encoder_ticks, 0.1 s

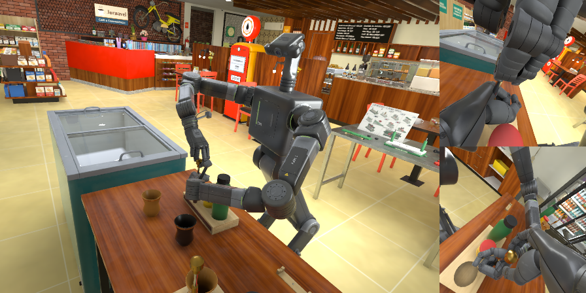R joints 99 30 -104 105 118 -47 -41, 368 8 235, 1 1 -100, -23 97 0, 38, tips 15 20 124, 24 74 126, 6 74 126, -10 40 66, -21 40 59. L joints 51 31 -77 84 129 -60 -22, 313 -14 119, -79 -36 -50, -40 92 -3, 0, tips 35 -65 102, 21 -42 63, 5 -40 64, -10 -38 59, -22 -38 55. Torso joints 369. Base. Camera 705 893 703, -40 -83 -38, -91 39 10
3169,2390,863,3243,3386,1510,1584,38,15,20,124,24,74,126,6,74,126,-10,40,66,-21,40,59,2631,2405,1169,3006,3512,1361,1801,0,35,-65,102,21,-42,63,5,-40,64,-10,-38,59,-22,-38,55,369,0,0,2048

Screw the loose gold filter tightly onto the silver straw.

3109,2317,944,3111,3476,1284,1269,38,15,20,124,24,74,126,6,74,125,-10,40,65,-21,40,59,2630,2406,1164,3007,3490,1371,1784,0,35,-65,101,21,-42,63,5,-40,64,-10,-38,59,-25,-40,48,368,0,0,2048
